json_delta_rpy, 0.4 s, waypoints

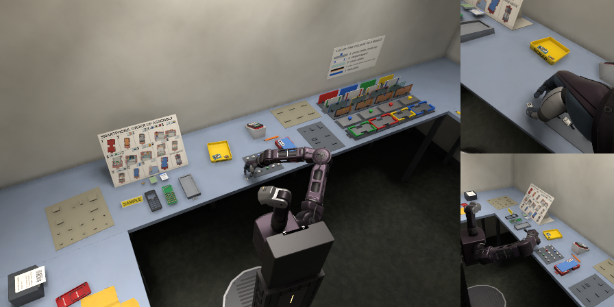R 500 -38 857, -19 30 -93, 96 25 -12, 13, tips 12 22 104, 13 57 105, 5 37 63, -9 33 56, -18 33 50. Base. Camera -626 445 2276, 66 -22 -72, -31 -95 1

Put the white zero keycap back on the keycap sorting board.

{"arm": {"position": {"x": -1.0, "y": 1.1, "z": 6.3}, "rotation": {"roll": -12.8, "pitch": -6.3, "yaw": -21.8}, "thumb": {"thumb_x": -0.1, "thumb_y": 0.0, "thumb_z": 0.0}, "index": {"index_x": -0.1, "index_y": 0.0, "index_z": 0.0}, "middle": {"middle_x": -0.1, "middle_y": 0.5, "middle_z": -0.4}, "ring": {"ring_x": 0.0, "ring_y": 0.1, "ring_z": -0.4}, "little": {"little_x": 0.4, "little_y": -0.2, "little_z": -0.2}}}
